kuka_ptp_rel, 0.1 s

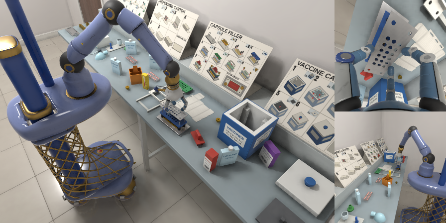R joints 36 40 -19 98 27 42 -75, 403 -375 104, 12 0 -99, 99 9 12, 63, tips 0 -47 147, 30 19 147, -30 20 147. Torso joints 562. Base. Camera -156 -1031 906, 44 57 -69, 79 -61 0

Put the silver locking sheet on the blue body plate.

PTP_REL {A1 0.14, A2 0.23, A3 0.10, A4 -0.03, A5 0.09, A6 -0.18, A7 -0.15}
GRIP(48.7)
